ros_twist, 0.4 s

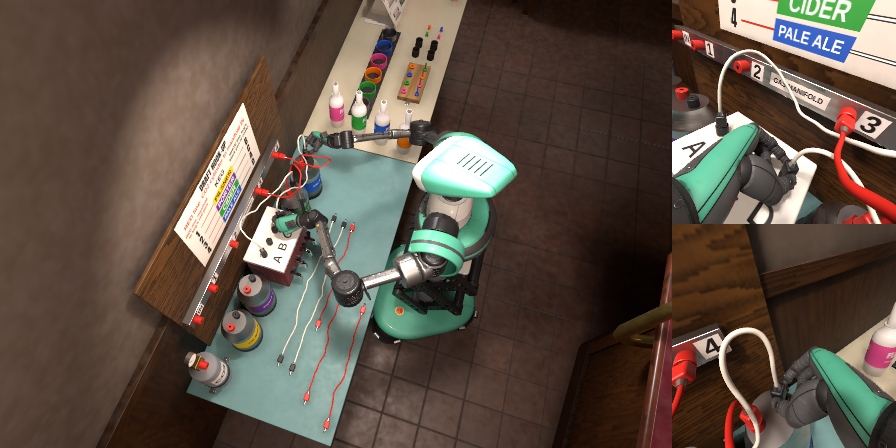R 649 -197 263, 55 46 -70, 64 -76 0, 6, tips 16 31 124, 16 59 125, 7 45 63, -10 43 56, -22 42 51. L 650 125 250, 57 -49 -66, -64 -77 2, 6, tips 15 -30 124, 16 -58 125, 6 -45 63, -10 -43 56, -22 -42 51. Base. Camera 100 830 1857, 18 -41 -89, -95 -32 -4

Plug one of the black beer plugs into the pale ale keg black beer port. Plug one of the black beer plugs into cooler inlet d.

right_twist: {linear: {x: 0.000, y: -0.001, z: -0.001}, angular: {x: 0.00, y: 0.00, z: 0.00}}
right_gripper: {position: 0.000}
right_thumb: {thumb_x: 0.000, thumb_y: 0.000, thumb_z: 0.000}
right_index: {index_x: 0.000, index_y: 0.000, index_z: 0.000}
right_middle: {middle_x: 0.000, middle_y: 0.000, middle_z: 0.000}
right_ring: {ring_x: 0.000, ring_y: 0.000, ring_z: 0.000}
right_little: {little_x: 0.000, little_y: 0.000, little_z: 0.000}
left_twist: {linear: {x: 0.005, y: 0.001, z: -0.043}, angular: {x: 0.00, y: 0.00, z: 0.00}}
left_gripper: {position: 0.000}
left_thumb: {thumb_x: 0.000, thumb_y: 0.000, thumb_z: 0.000}
left_index: {index_x: 0.000, index_y: 0.000, index_z: 0.000}
left_middle: {middle_x: 0.000, middle_y: 0.000, middle_z: 0.000}
left_ring: {ring_x: 0.000, ring_y: 0.000, ring_z: 0.000}
left_little: {little_x: 0.000, little_y: 0.000, little_z: 0.000}
cmd_vel: {linear: {x: 0.000, y: 0.000}, angular: {z: 0.000}}
